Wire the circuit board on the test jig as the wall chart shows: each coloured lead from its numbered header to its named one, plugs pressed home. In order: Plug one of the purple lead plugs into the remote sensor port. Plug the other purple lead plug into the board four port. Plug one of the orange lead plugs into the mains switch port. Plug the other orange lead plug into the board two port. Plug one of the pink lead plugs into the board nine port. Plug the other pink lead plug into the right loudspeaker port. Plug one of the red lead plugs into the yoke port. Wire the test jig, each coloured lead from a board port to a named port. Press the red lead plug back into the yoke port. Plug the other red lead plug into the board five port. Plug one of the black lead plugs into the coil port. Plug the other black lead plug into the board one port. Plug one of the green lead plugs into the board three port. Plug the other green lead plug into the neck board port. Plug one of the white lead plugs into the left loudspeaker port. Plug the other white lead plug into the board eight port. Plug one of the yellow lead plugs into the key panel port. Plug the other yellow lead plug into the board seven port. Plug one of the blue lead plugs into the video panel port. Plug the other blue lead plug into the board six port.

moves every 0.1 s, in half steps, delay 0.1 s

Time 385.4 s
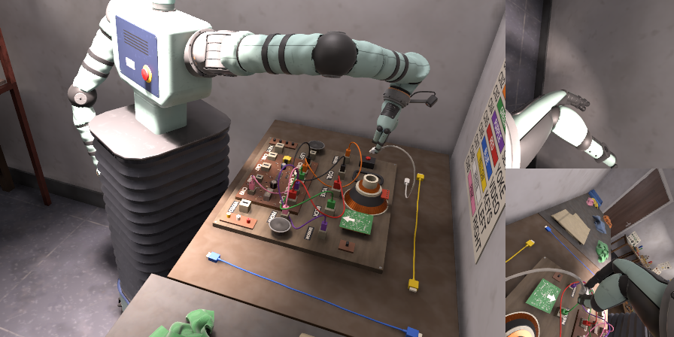C535 R586639482496600504433500425003t512529605i513551607m506537553e546574462 L401727610571465562520426436081t513510603i518411604m503410605e364655574

R482484587482564487500e528506537
R480486589482562490500
R478486589479562493500
R475490589479562495500
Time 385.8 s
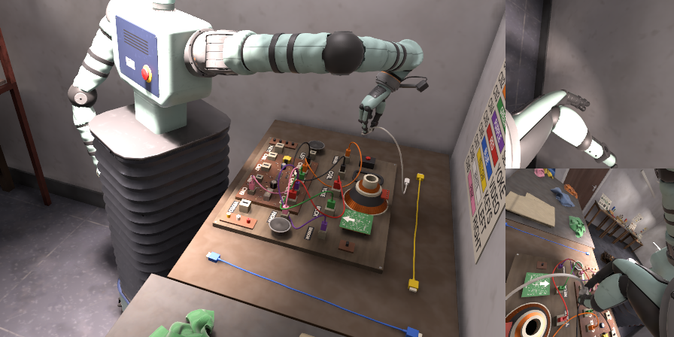C535 R582636501505599489407500464003t512529605i513551607m506537553e552576470 L401727610571465562520426436081t513510603i518411604m503410605e364655574

R475496592479560498500
R470502596480558500500
R465510599483550500500t503516494i502484494
R460520600486542503500
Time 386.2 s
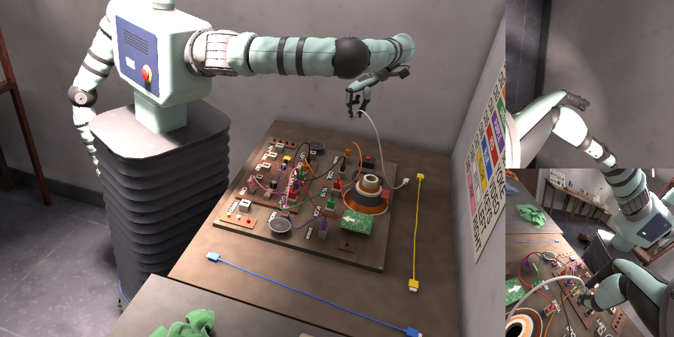C535 R577635518499597474400500503003t512529605i513551607m506537553e557582477 L401727610571466562520426436081t513510603i518411604m503410605e364655574

R459530598489536503500
R456542593491528503500
R454560581494520503500
R455578566
